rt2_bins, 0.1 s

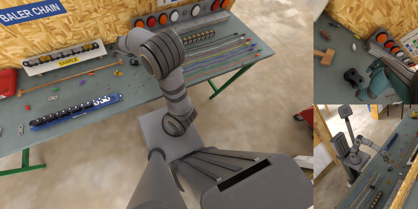R 531 75 45, -1 0 -100, 83 -55 -1, 19, tips 14 17 91, 14 61 92, 5 37 62. Base. Camera -8 138 578, 34 -14 -93, -37 -93 0

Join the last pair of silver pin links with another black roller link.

0 128 128 128 128 128 128 192 128 128 128 128 128 128 128 128 128 128 128 128
